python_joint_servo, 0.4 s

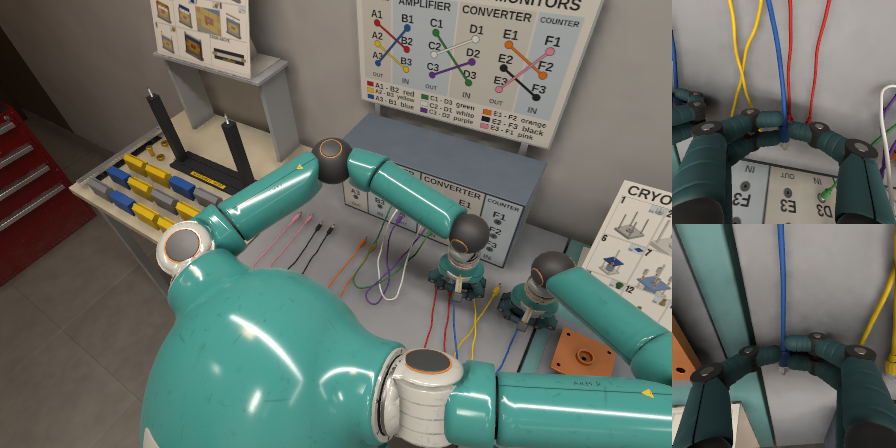R joints 83 93 -68 121 84 -67 -39, 451 -323 0, 12 4 -99, -1 100 4, 3, tips 0 -11 129, 12 9 130, -12 10 130. L joints 130 11 -88 82 96 -80 21, 409 -174 61, 12 3 -99, -24 97 0, 4, tips 0 12 129, 12 -9 130, -12 -10 131. Torso joints 376. Base. Camera -117 -289 868, 52 43 -74, 55 -83 -10
right.servo_j([1.452, 1.632, -1.189, 2.119, 1.467, -1.176, -0.676])
right.gripper.move(0.003)
right.move_thumb(0.000, -0.011, 0.129)
right.move_index(0.012, 0.009, 0.130)
right.move_middle(-0.012, 0.010, 0.130)
left.servo_j([2.277, 0.198, -1.531, 1.428, 1.674, -1.396, 0.373])
left.gripper.move(0.004)
left.move_thumb(0.000, 0.012, 0.129)
left.move_index(0.012, -0.009, 0.130)
left.move_middle(-0.012, -0.010, 0.131)
torso.move(0.376)
base.move(0.000, 0.000, 0.000)

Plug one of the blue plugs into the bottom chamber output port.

right.servo_j([1.484, 1.658, -1.158, 2.132, 1.519, -1.219, -0.690])
right.gripper.move(0.000)
right.move_thumb(0.000, 0.000, 0.121)
right.move_index(0.012, -0.001, 0.124)
right.move_middle(-0.012, -0.002, 0.124)
left.gripper.move(0.000)
left.move_thumb(0.000, -0.001, 0.121)
left.move_index(0.012, 0.001, 0.124)
left.move_middle(-0.012, 0.002, 0.123)
